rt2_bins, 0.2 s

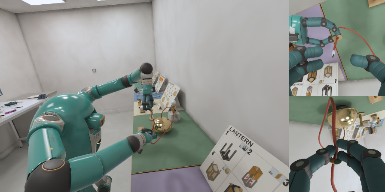R 480 -75 201, 40 84 -36, -87 47 12, 1, tips 0 -11 147, 12 7 148, -12 7 147. L 486 -43 337, -2 -19 -98, 34 92 -18, 40, tips 0 29 130, 12 -28 131, -12 -28 131. Base. Camera 453 -738 643, 1 95 -30, 99 -5 -10

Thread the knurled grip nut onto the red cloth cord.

0 128 128 128 128 128 128 255 128 128 128 128 128 128 128 128 128 121 152 131 128 128 128 173 128 128 128 128 128 128 128 128 128 128 128 128
